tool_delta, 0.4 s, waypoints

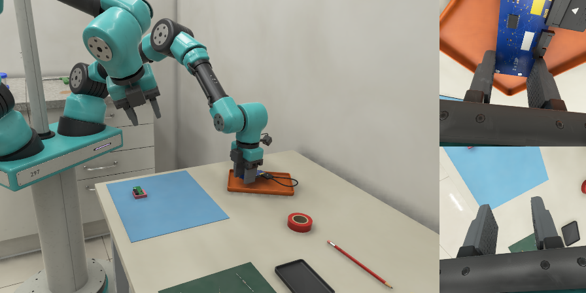R -157 235 771, 21 89 41, 93 -31 20, 42. L 96 492 994, -2 100 1, 58 2 -81, 39. Camera 523, 2 37 93, 100 -4 0

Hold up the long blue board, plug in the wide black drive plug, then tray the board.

R500500500 L499498500500500504490
